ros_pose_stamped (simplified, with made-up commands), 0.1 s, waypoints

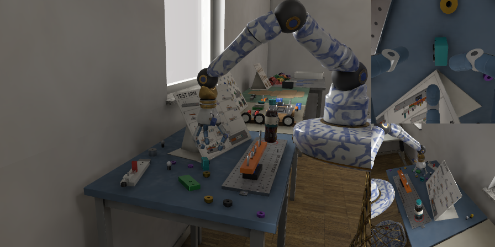R 510 194 88, -2 0 -100, 100 0 -2, 51, tips 0 -42 144, 26 15 133, -25 15 133. Base. Camera 154 1239 445, 38 -89 -24, -92 -39 -2
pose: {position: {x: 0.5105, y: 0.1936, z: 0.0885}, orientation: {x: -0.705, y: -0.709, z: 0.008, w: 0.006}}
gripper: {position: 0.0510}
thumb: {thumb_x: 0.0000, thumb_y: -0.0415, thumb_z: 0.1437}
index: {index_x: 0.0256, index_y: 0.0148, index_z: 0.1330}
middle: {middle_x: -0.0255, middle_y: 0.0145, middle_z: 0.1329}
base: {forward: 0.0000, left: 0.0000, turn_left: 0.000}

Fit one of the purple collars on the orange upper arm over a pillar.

pose: {position: {x: 0.5535, y: 0.2065, z: 0.0809}, orientation: {x: -0.708, y: -0.706, z: 0.004, w: 0.011}}
gripper: {position: 0.0360}
thumb: {thumb_x: 0.0000, thumb_y: -0.0265, thumb_z: 0.1327}
index: {index_x: 0.0216, index_y: 0.0128, index_z: 0.1329}
middle: {middle_x: -0.0215, middle_y: 0.0125, middle_z: 0.1329}
base: {forward: 0.0002, left: -0.0001, turn_left: 0.000}
